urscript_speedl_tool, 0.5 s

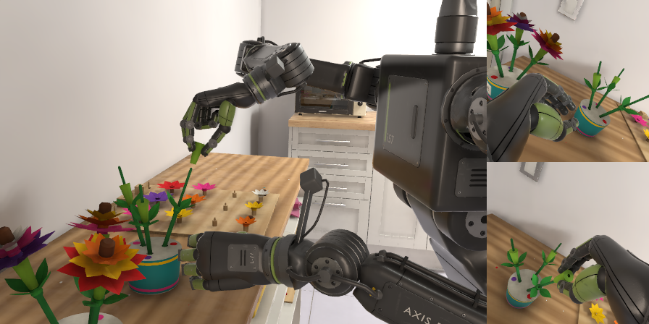R -79 167 815, -34 93 -14, -94 -32 14, 8, tips 15 33 124, 24 56 125, 6 58 125, -11 42 56, -22 42 51. L -52 289 642, -36 40 84, 93 16 32, 11, tips 15 -34 124, 21 -60 125, 4 -60 125, -12 -60 122, -28 -62 109. Base. Camera 419, 0 23 97, 100 -1 0

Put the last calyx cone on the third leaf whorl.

speedl(in_tool([0.001, 0.000, 0.017, 0.00, 0.00, 0.00]), a=5) # right
rq_move(255) # right
set_thumb([0.000, 0.000, 0.000]) # right
set_index([0.000, 0.000, 0.000]) # right
set_middle([0.000, 0.000, 0.000]) # right
set_ring([0.000, 0.000, 0.000]) # right
set_little([0.000, 0.000, 0.000]) # right
speedl(in_tool([0.000, 0.000, 0.000, 0.00, 0.00, 0.00]), a=5) # left
rq_move(226) # left
set_thumb([0.000, 0.000, 0.000]) # left
set_index([0.000, 0.000, 0.000]) # left
set_middle([0.000, 0.000, 0.000]) # left
set_ring([0.000, 0.000, 0.000]) # left
set_little([0.000, 0.000, 0.000]) # left
set_base([0.000, 0.000, 0.000])
